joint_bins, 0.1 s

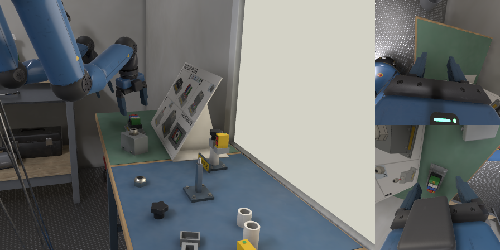R joints -32 18 91 0 -94 117, 520 60 118, 22 13 -97, -97 -7 -23, 88. L joints 15 8 104 0 -86 -128, 555 345 124, 42 12 -90, 84 -42 34, 52. Torso joints 735. Base. Camera -125 -941 410, 65 71 -29, 74 -67 3

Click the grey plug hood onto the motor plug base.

129 116 144 126 133 96 255 128 128 128 128 128 128 140 128 128 128 128
